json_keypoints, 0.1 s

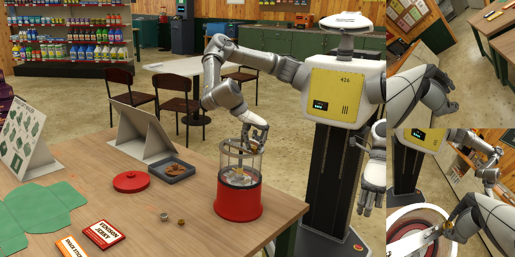R 595 -108 292, -1 -2 -100, -54 84 -1, 10, tips 15 32 134, 17 67 135, 7 49 67, -12 47 60. L 600 275 204, 0 0 -100, -99 -17 0, 30, tips 15 -27 134, 25 -73 135, 7 -74 135, -11 -44 71. Base. Camera 1569 410 794, -72 -59 -37, -64 77 0
{"right": {"points": [596.7, -105.8, 412.3, 603.5, -120.6, 292.4, 587.2, -95.4, 292.2], "thumb": [15.4, 31.7, 134.1], "index": [16.5, 67.0, 135.3], "middle": [7.0, 48.8, 67.5], "ring": [-11.5, 46.8, 60.2]}, "left": {"points": [599.6, 275.1, 324.2, 575.0, 271.0, 204.2, 624.2, 279.5, 204.2], "thumb": [14.7, -27.3, 134.5], "index": [25.3, -73.2, 135.2], "middle": [6.7, -73.9, 135.4], "ring": [-10.8, -43.8, 71.3]}, "base": [0.0, 0.0, 0.000]}

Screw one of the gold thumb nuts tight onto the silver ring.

{"right": {"points": [594.6, -106.9, 411.9, 595.1, -117.4, 292.0, 593.5, -97.5, 291.9], "thumb": [17.5, 48.8, 129.1], "index": [19.2, 50.6, 130.3], "middle": [7.0, 48.4, 68.0], "ring": [-11.0, 46.3, 60.1]}, "left": {"points": [599.6, 274.9, 324.2, 574.8, 271.0, 204.2, 624.5, 279.5, 204.3], "thumb": [14.6, -26.6, 133.8], "index": [25.8, -72.4, 135.2], "middle": [6.7, -73.7, 135.3], "ring": [-10.8, -43.7, 71.4]}}
